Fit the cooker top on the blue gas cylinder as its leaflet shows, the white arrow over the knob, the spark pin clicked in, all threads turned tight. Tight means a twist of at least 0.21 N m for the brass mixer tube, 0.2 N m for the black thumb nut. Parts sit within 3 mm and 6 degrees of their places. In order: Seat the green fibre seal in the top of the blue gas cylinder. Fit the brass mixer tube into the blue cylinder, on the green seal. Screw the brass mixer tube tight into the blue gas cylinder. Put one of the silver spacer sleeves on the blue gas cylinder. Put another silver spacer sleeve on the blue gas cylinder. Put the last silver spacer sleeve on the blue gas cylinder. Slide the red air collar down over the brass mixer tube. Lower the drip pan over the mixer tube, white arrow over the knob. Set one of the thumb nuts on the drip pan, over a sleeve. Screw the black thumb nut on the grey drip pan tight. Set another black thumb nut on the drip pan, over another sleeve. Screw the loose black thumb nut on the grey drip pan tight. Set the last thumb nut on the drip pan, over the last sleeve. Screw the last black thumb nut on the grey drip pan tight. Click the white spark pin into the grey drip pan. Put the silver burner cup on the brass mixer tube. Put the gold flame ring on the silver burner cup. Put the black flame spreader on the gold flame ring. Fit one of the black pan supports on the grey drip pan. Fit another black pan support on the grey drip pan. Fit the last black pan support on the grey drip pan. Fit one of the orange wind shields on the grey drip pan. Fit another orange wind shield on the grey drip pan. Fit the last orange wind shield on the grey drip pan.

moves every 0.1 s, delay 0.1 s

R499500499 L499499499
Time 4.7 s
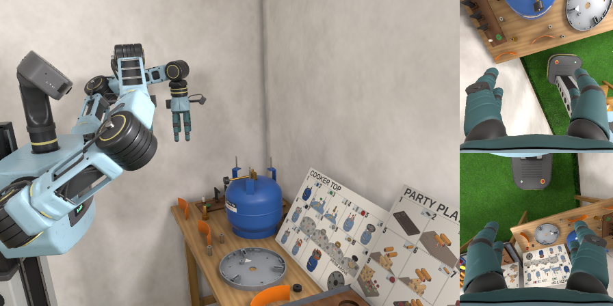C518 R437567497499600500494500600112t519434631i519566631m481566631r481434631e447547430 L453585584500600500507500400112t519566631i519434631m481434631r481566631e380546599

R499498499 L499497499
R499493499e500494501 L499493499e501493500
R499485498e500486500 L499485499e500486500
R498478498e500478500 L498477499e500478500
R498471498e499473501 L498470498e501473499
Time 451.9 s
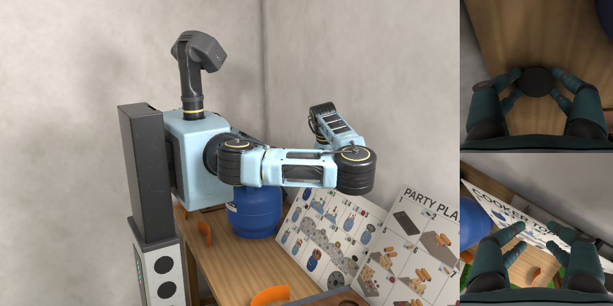C518 R575616542517596521577500436032t519476631i519524631m481524631r481476631e566578456 L537684641500600500405500467045t518531631i519469631m481469631r481530631e470592644

Lt500489498i500516496m500517496r500485496
L499497499t500489498i500518496m500518496r500483496
L499493499
L499485499
L500475500i500516496m500516496
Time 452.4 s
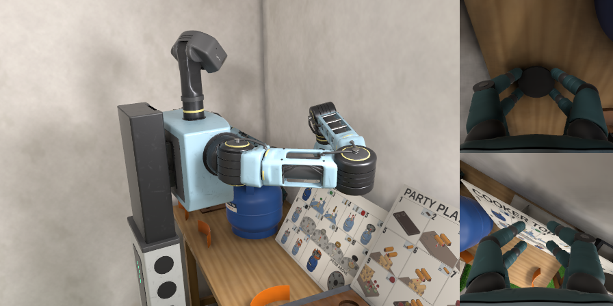C518 R575616542517596521577500436032t519476631i519524631m481524631r481476631e566578456 L537684641500600500405500467041t519529631i519471631m481471631r481529631e469591644

L500462500e494483505
L500448500
L499436499
L499427499
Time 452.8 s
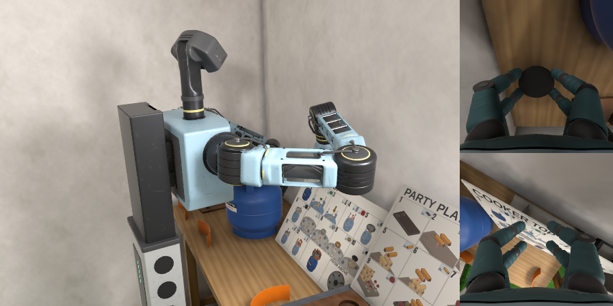C518 R575615542517596521577500436032t519476631i519524631m481524631r481476631e566577456 L537673641501600500406501467041t519529631i519471631m481471631r481529631e467587645

L499420499
L499417499e491473504
L498416496e493473502
L496417492e495475501
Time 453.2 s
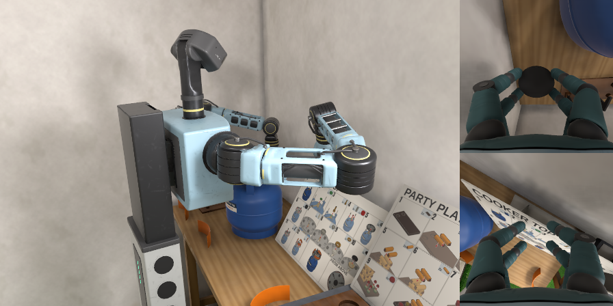C518 R575616542517596521577500436032t519476631i519524631m481524631r481476631e566577456 L537649641501600501406501467041t519529631i519471631m481471631r481529631e461579647

L492419485500501501500e495476500
L488421478500503501500e496476499
L483426467500509501500
L477433457500518501500
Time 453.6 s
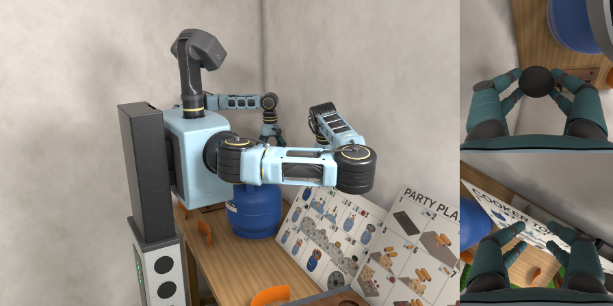C518 R575616542517596521577500436032t519476631i519524631m481524631r481476631e566577456 L534619636501600501405501469041t519529631i519471631m481471631r481529631e458568647

L472443448500527501500
L468453441500534501500
L465463436500537501500
L464472434499537501500
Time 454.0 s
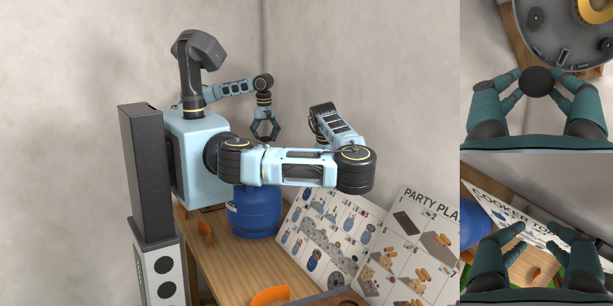C518 R575616542517596521577500436032t519476631i519524631m481524631r481476631e566577456 L528602622501600501400501493041t519529631i519471631m481471631r481529631e457564647

L467483438499533501500
L471494446499526501500e510491496
L478505459499519501500e508494497
L485512473499512501500
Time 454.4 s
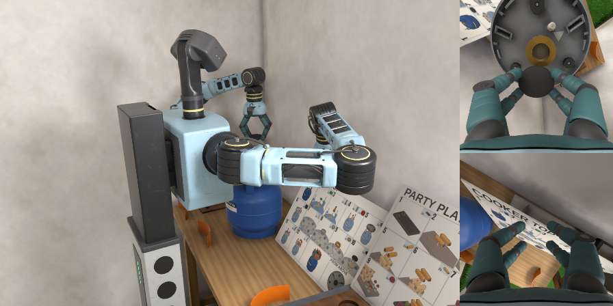C518 R575616542517596521577500436032t519476631i519524631m481524631r481476631e566577456 L518596601501600501405501530041t519529631i519471631m481471631r481529631e459561646

L492513486499507501500
L496508494
hold
hold
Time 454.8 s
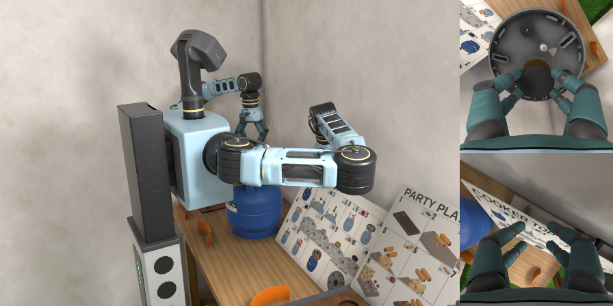C518 R575616542517596521577500436032t519476631i519524631m481524631r481476631e566577456 L514600595500600500409500541041t519529631i519471631m481471631r481529631e460561646

hold
L499499499
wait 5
L499504499
L498508499
L498511499501500500500
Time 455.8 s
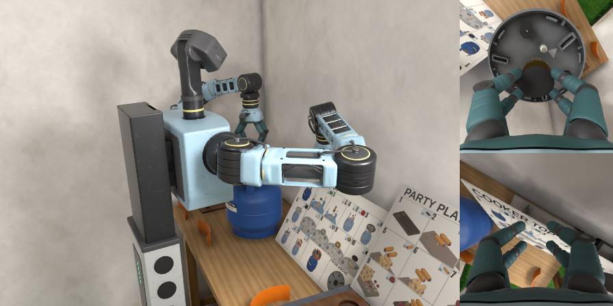C518 R575616542517596521577500436032t519476631i519524631m481524631r481476631e566577456 L514600594500600500409500541041t519529631i519471631m481471631r481529631e460561646

L498511499
L498509499
L499508499
L499506500
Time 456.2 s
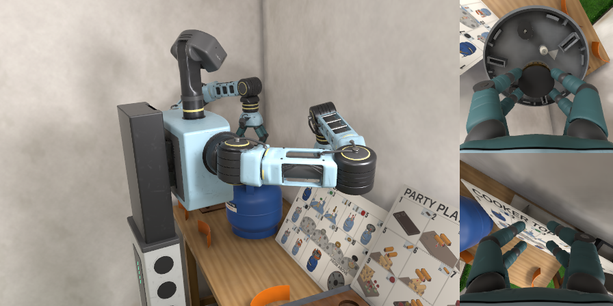C518 R575616542517596521577500436032t519476631i519524631m481524631r481476631e566577456 L514604594500600501409500541041t519529631i519471631m481471631r481529631e460562646

L499505499
L499503499
hold
hold
